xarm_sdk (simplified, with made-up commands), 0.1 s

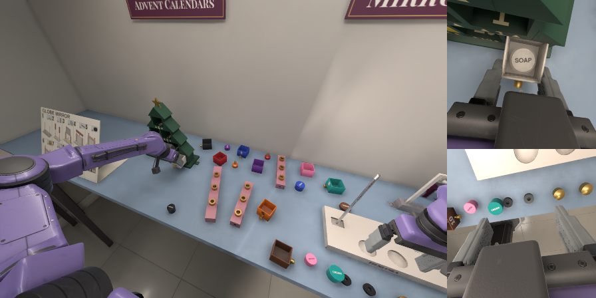R 428 -301 1019, 0 0 -100, 0 -100 0, 94. L 588 477 915, 47 1 -88, 0 -100 -1, 53. Base. Camera 130 33 1468, 72 30 -62, 38 -93 0
right.set_servo_cartesian([428.0, -301.1, 1019.1, -180.0, 0.0, 0.0])
right.set_gripper_position(850)
left.set_servo_cartesian([588.1, 477.2, 914.9, -179.6, -28.1, -0.1])
left.set_gripper_position(478)
base.move(0.0, 0.0, 0.0)

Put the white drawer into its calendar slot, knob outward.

right.set_servo_cartesian([428.0, -301.3, 1019.0, -180.0, 0.0, 0.0])
left.set_servo_cartesian([595.9, 477.2, 915.7, -179.8, -28.1, 0.0])
left.set_gripper_position(456)
base.move(-0.2, 0.0, 0.0)
